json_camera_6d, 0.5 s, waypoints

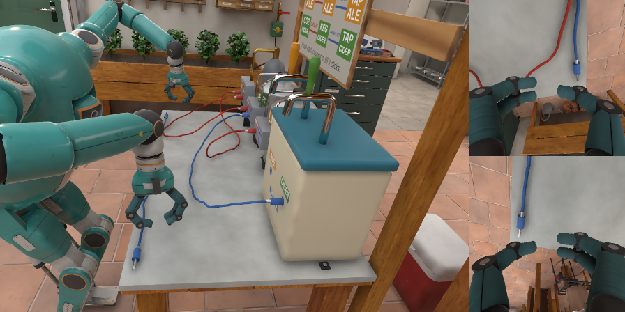R -174 158 724, 3 92 38, 91 -18 38, 28, tips 0 -23 129, 12 22 130, -12 22 131. L -243 -247 1403, -2 75 66, -97 -16 16, 28, tips 0 23 129, 12 -22 130, -12 -22 130. Base. Camera 1359, 8 -87 -49
{"right": {"position": [-0.174, 0.158, 0.724], "rotation": [-0.419, -0.334, 0.844, 0.908, -0.184, 0.378], "gripper": 0.028, "thumb": [0.000, -0.023, 0.129], "index": [0.012, 0.022, 0.130], "middle": [-0.012, 0.022, 0.131]}, "left": {"position": [-0.243, -0.247, 1.403], "rotation": [-0.226, 0.639, -0.735, -0.974, -0.165, 0.156], "gripper": 0.028, "thumb": [0.000, 0.023, 0.129], "index": [0.012, -0.022, 0.130], "middle": [-0.012, -0.022, 0.130]}, "base": [0.000, 0.000, 0.000]}

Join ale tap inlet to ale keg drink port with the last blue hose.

{"right": {"position": [-0.230, 0.206, 0.735], "rotation": [-0.123, -0.311, 0.942, 0.990, 0.024, 0.137], "gripper": 0.028, "thumb": [0.000, -0.023, 0.129], "index": [0.012, 0.022, 0.131], "middle": [-0.012, 0.022, 0.131]}, "left": {"position": [-0.319, -0.209, 1.449], "rotation": [0.083, 0.667, -0.741, -0.992, -0.014, -0.123], "gripper": 0.029, "thumb": [0.000, 0.023, 0.129], "index": [0.012, -0.022, 0.130], "middle": [-0.012, -0.022, 0.130]}, "base": [0.000, 0.000, 0.000]}
